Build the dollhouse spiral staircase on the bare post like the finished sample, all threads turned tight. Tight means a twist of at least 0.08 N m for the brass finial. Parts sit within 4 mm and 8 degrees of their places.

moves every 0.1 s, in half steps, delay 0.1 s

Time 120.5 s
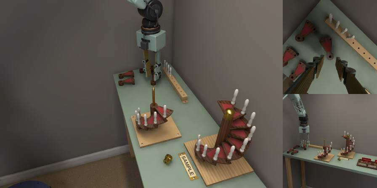C539 R506648471500600500576500435044e428487428

R500542500
R500538500
R500528500
R500514500
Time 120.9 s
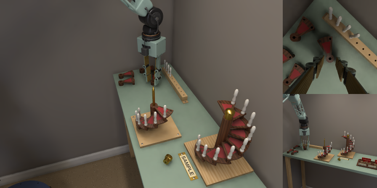C539 R506656471500600500576500435044e430493429

hold
hold
R500500500500500500460
R500500500500500500460
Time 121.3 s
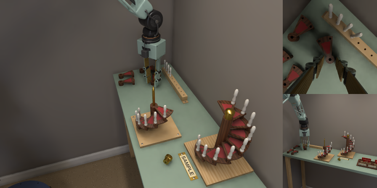C539 R506657471500600500576500435044e430493429

R500500500500500500460
R500498500500500500467
R500500500
hold
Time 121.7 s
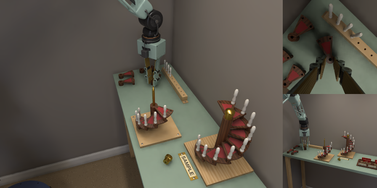C539 R506657471500600500576500435027e430493429

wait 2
R500482500
R500462498500502500500
R498438487500508500500
R498428471500516500500
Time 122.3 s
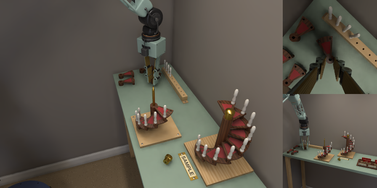C539 R506653471500600500575500434027e429490428

R498418440500534502500
R497414414500548502500
R497418397499558504500
R496418391499562504500
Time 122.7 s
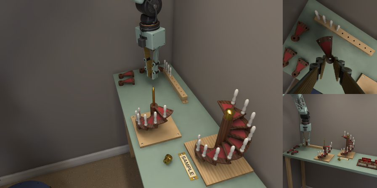C539 R505637460502600501559499419027e425474419

R496422389497564504500
R497422385497564504500
R497424385497564504500
R497424385497564504500
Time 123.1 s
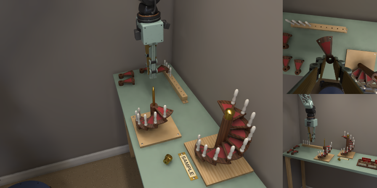C539 R504618434502600501511501401027e420454399

R497426387497564504500
R495426385497564504500
R497430387497564504500
R497442393497560504500
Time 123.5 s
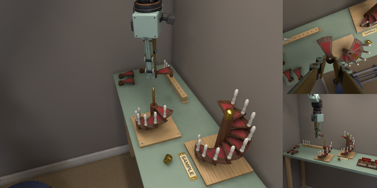C539 R503603410501600501465502406027e414442384

R497464414497548504500
R497486436497536504500
R499510465496520501500
R501526484496508501500
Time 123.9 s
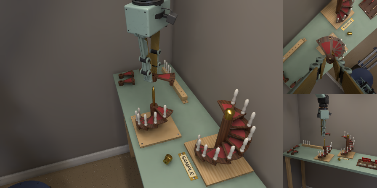C539 R503596395500600502439502421027e412438376

R503524496
hold
hold
hold
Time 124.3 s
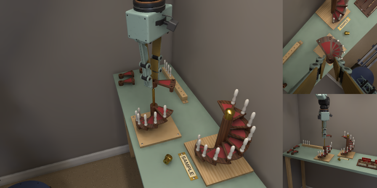C539 R503600393500600500436500423027e414440376

R498508500
R498516500
R500524500
R500524500
